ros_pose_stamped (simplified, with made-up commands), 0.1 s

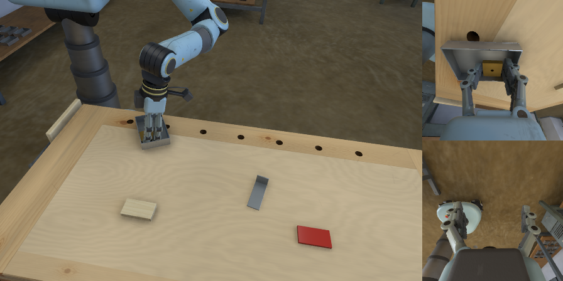R 486 -406 69, 0 0 -100, 0 -100 0, 104. L 361 366 14, 10 -17 -98, 88 47 0, 45. Camera 897 602 556, -71 -8 -70, -15 99 5
right_pose: {position: {x: 0.4855, y: -0.4062, z: 0.0688}, orientation: {x: 1.000, y: 0.000, z: 0.000, w: 0.000}}
right_gripper: {position: 0.1040}
left_pose: {position: {x: 0.3611, y: 0.3662, z: 0.0144}, orientation: {x: 0.513, y: 0.853, z: -0.049, w: 0.086}}
left_gripper: {position: 0.0448}

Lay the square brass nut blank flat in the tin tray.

right_pose: {position: {x: 0.4858, y: -0.4062, z: 0.0688}, orientation: {x: 1.000, y: 0.000, z: 0.000, w: 0.000}}
left_pose: {position: {x: 0.3607, y: 0.3655, z: 0.0190}, orientation: {x: 0.513, y: 0.853, z: -0.048, w: 0.086}}
left_gripper: {position: 0.0545}
